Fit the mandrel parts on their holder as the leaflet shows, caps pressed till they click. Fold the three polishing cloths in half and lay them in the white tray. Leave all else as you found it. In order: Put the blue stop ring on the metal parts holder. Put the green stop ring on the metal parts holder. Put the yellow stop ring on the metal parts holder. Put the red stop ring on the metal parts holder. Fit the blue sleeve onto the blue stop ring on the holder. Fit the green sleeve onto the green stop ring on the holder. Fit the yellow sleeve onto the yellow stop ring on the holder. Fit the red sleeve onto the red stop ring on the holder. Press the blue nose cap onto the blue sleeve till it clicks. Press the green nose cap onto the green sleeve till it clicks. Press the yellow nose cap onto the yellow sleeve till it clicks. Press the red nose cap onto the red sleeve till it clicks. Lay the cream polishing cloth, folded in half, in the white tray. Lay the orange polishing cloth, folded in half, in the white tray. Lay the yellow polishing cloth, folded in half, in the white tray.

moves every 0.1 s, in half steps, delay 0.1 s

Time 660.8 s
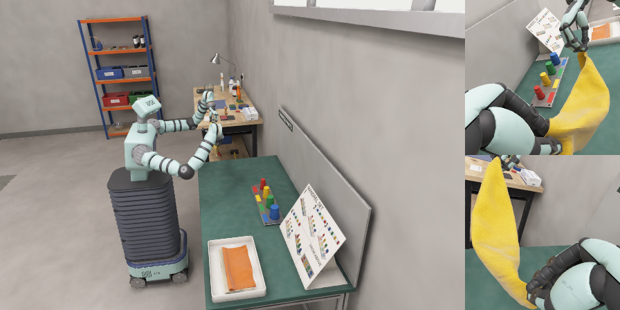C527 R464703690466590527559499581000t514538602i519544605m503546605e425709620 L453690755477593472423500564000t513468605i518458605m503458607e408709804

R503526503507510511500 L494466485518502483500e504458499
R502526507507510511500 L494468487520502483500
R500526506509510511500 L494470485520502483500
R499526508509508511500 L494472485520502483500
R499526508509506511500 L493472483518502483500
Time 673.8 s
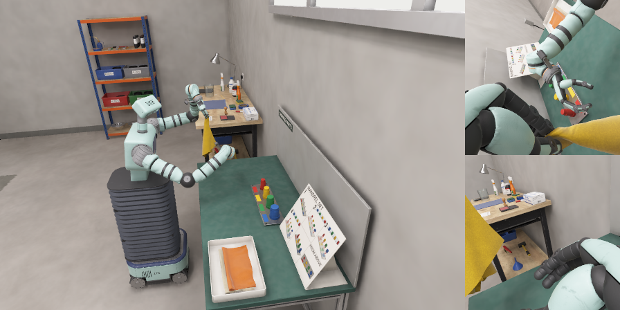C527 R468724704434556550561501579036t513516604i518564605m503564605e424730632 L447672738536592514464500593000t513468605i518458605m503458607e413689794

R500492506501494503500 L490498499500514500500
R502492507501494503500 L490498497500514500500
R502492507501494503500 L490498497500516500500
R500492506502494501500 L490498497500516500500
R498494506504494501500 L492498498500514500500
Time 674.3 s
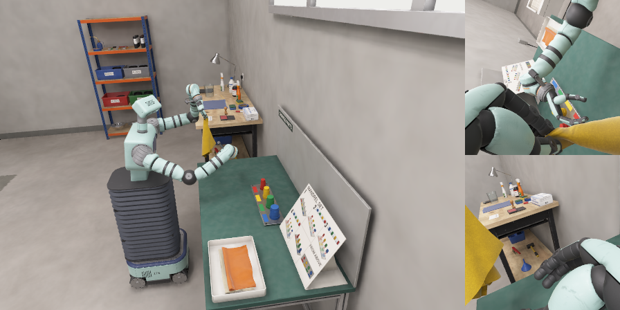C527 R469722706430553548556501583036t513516604i518564605m503564605e426727635 L445672737538592509477500597000t513468605i518458605m503458606e413691794

R498492508503494503500 L490498497500514500500
R499492508501494503500 L490496499500516500500e498502506
R499494508501494503500 L490496499500516500500
R498494508501494503500 L492498499500514500500
R498492506501494503500 L490498497500516500500
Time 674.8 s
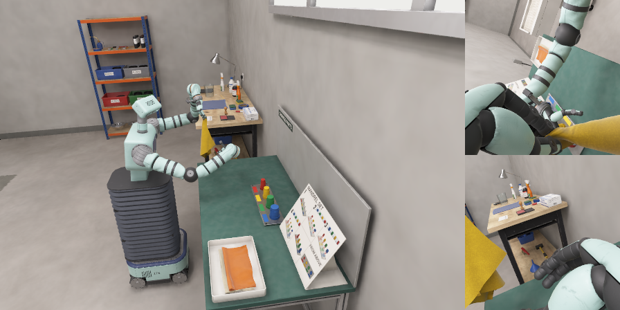C527 R469721708426550544551500586036t513516604i518564605m503564605e427725639 L443672736539592503492500600000t513468605i518458605m503458606e413691795

R498492506501494503500 L490498497500516500500
R496494507499494502500 L490498497500514500500
R495494509499494502500 L490498497500514500500
R495494509502492501500 L492498498500516500500
R498494508502492501500 L492498498500516500500
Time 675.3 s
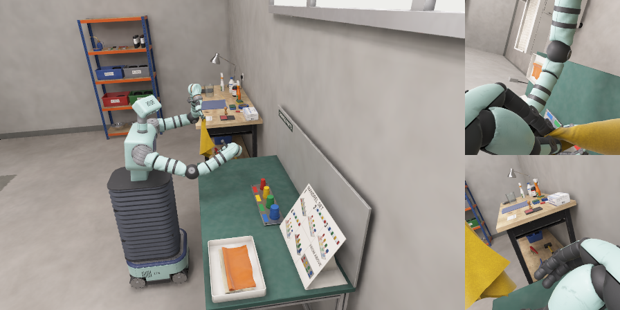C527 R469720709422548540546501589036t513516604i518564605m503564605e429722643 L441672735539592498506500600000t513468605i518458605m503458606e413692794

R498494508501494503500 L490498497500514500500
R495494509499494502500 L490498497500514500500
R493492508499494502500 L490498497500516500500e499500502
R493494508501494503500 L490498497500516500500e499498504
R493494508502494501500 L490498497500514500500
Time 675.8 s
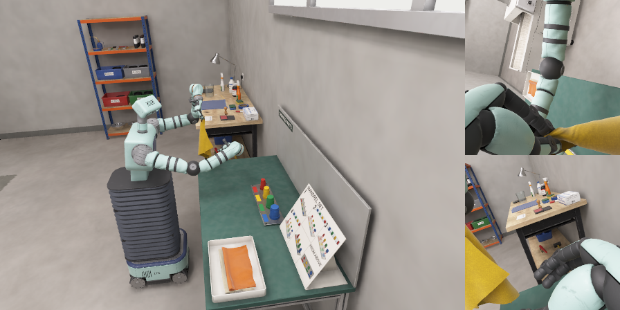C527 R469719711418546535540501592036t513516604i518564605m503564605e430719647 L440673734538592492521500598000t513468605i518458605m503458606e414692794

R493494508500494500500 L492498498500514500500
R495494509499492502500e502484534 L492496498500516500500
R495494509501492503500e503484537 L490498497500516500500
R493494508501494503500e501486528 L490498497500514500500
R491494508499494502500 L490498497500514500500e499498502
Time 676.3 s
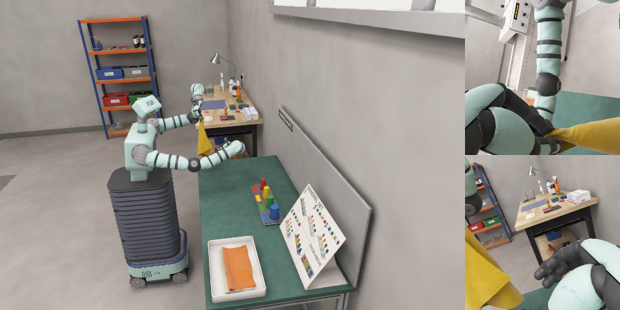C527 R468718714415544530534500594036t513516604i518564605m503564605e431716653 L438673733537592486535500594000t513468605i518458605m503458606e414692793

R491494508500494500500 L490498497501516498500e498496506
R493494508502494501500 L492498498500516500500e499498502
R493494508501492503500 L492498498500516500500e501498498
R493494508501492503500 L492498498500514500500
R491494508 L490498497500512500500
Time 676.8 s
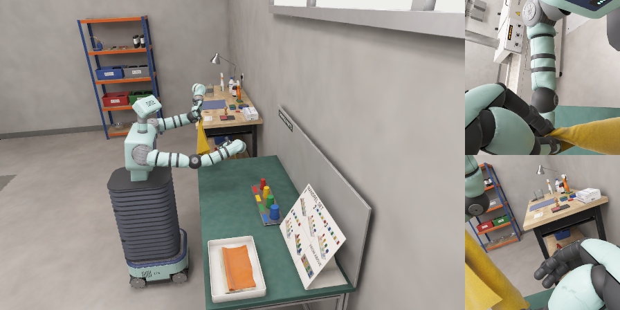C527 R467718716413542525528500596036t513516604i518564605m503564605e432712658 L436673733535592481548500588000t513468605i518458605m503459606e413691794

R492494506500496500500 L493498496500512500500
R493496502500496500500 L495498496500510500500
R493496502500496500500 L494496498500506500500
hold
hold
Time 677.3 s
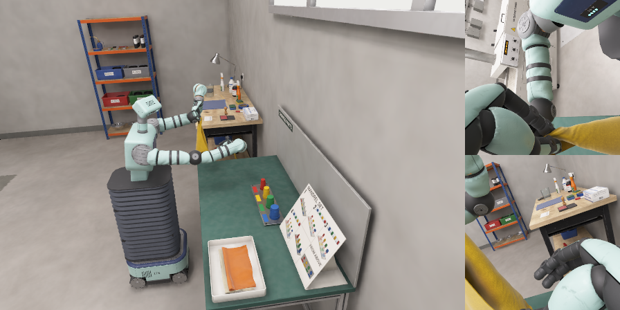C527 R467717717411541521523500597036t513516604i518564605m503564605e432708663 L435673732532592478556500583000t513468605i518458605m503459606e414690793

L498498499
hold
hold
hold
hold
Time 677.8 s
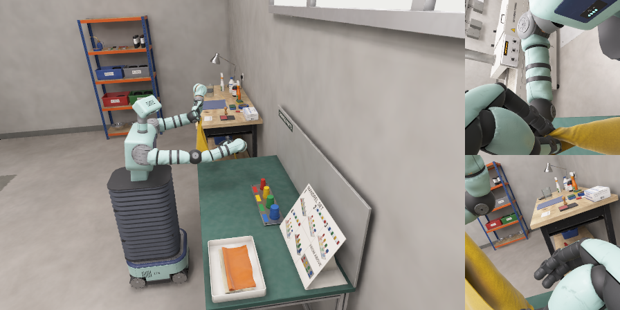C527 R467717718411541521523500597036t513516604i518564605m503564605e432708663 L435673732532592478556500583000t513468605i518458605m503459606e414690793

hold
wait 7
R490496499e498506506
Re496508505
hold
hold
